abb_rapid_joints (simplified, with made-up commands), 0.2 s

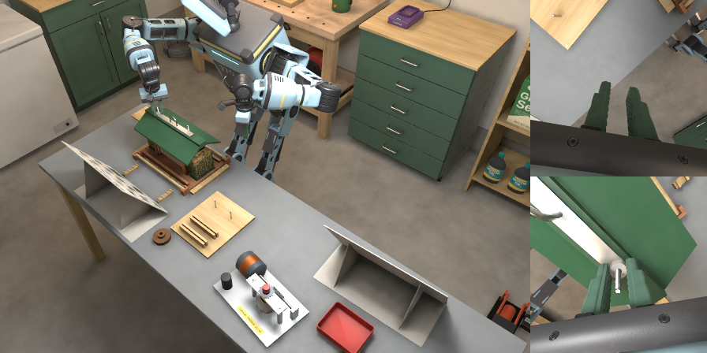R joints 131 27 -102 100 -76 83 10, 485 -97 230, 0 0 -100, 87 -49 0, 19. L joints 145 72 -100 116 -73 103 -12, 402 368 316, 0 0 -100, -84 -54 0, 20. Torso joints 431. Base. Camera 1303 1346 1440, -50 -49 -72, -68 73 -3
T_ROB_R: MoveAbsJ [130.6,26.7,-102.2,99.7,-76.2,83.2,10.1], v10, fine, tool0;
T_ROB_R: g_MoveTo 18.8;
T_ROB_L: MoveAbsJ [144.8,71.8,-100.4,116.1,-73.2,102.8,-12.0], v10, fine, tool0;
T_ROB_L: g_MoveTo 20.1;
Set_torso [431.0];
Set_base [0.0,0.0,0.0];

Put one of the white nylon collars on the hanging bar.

T_ROB_R: MoveAbsJ [130.5,26.7,-102.3,99.8,-76.3,83.1,10.1], v10, fine, tool0;
T_ROB_R: g_MoveTo 29.8;
Set_base [0.1,0.0,0.0];
